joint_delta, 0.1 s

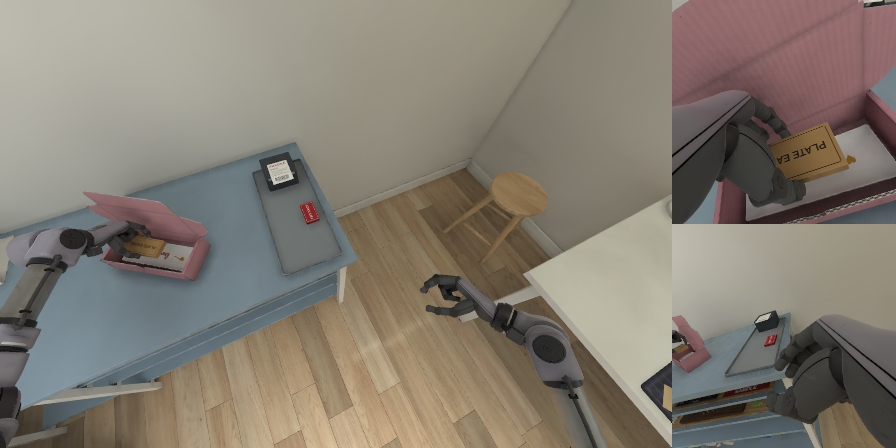R joints -12 40 120 93 -52 7, 401 -196 171, -15 84 -53, 96 26 13, 28, tips 15 26 124, 22 68 125, 5 68 125, -11 40 66, -27 38 59. L joints 4 60 75 76 -52 -10, 463 638 106, -1 -17 -99, -99 -10 3, 33, tips 14 -13 124, 23 -77 126, 5 -45 63, -12 -43 56, -28 -40 51. Torso joints 578. Base. Camera 226 9 794, 49 7 -87, 14 -99 0

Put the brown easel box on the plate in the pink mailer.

R499500501500500500499t500500500i500499499r500500500l500500500 L541451449467490458485t501489499i499510499r500500500l500500500 B500500500
